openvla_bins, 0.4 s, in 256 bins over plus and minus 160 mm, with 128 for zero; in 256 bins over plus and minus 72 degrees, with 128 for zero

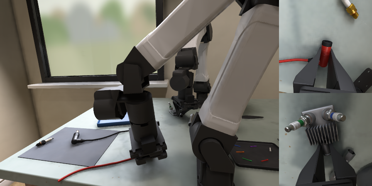R 184 95 678, 4 96 28, 99 -8 15, 16. L 22 157 428, 17 87 46, 97 -23 7, 19. Camera 263, -5 -97 -22

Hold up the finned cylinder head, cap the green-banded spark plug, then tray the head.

128 114 125 125 144 129 20 128 111 124 126 140 141 29
